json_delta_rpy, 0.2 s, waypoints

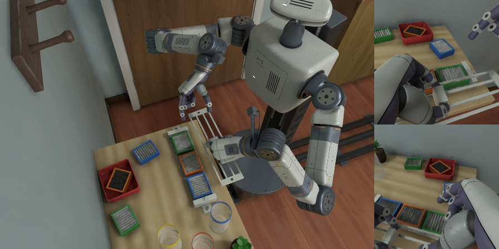R 467 -4 170, 18 57 -80, 95 -30 0, 52, tips 15 1 125, 15 93 126, 6 43 74, -10 40 66, -21 39 60. L 464 95 110, -18 -62 -76, -96 29 -1, 14, tips 16 -27 124, 15 -68 126, 6 -45 63, -10 -43 56, -22 -42 51. Base. Camera 822 470 989, -31 -46 -83, -81 59 -3

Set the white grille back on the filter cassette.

{"right": {"position": {"x": -0.1, "y": 0.8, "z": 0.0}, "grip": 0.55, "thumb": {"thumb_x": 0.0, "thumb_y": -0.2, "thumb_z": 0.0}, "index": {"index_x": 0.0, "index_y": 1.0, "index_z": -0.1}, "middle": {"middle_x": 0.0, "middle_y": 0.6, "middle_z": -0.4}, "ring": {"ring_x": -0.1, "ring_y": -0.1, "ring_z": -0.4}, "little": {"little_x": 0.3, "little_y": 0.0, "little_z": 0.1}}, "left": {"position": {"x": 47.7, "y": -6.3, "z": -3.0}, "rotation": {"roll": -0.1, "pitch": -0.2, "yaw": 0.2}, "grip": 0.00, "thumb": {"thumb_x": 1.2, "thumb_y": -12.2, "thumb_z": -3.1}, "index": {"index_x": 1.8, "index_y": 12.7, "index_z": -3.0}, "middle": {"middle_x": 0.0, "middle_y": -0.1, "middle_z": 0.0}, "ring": {"ring_x": -0.1, "ring_y": -0.2, "ring_z": -0.2}, "little": {"little_x": 0.7, "little_y": 0.8, "little_z": -0.2}}}
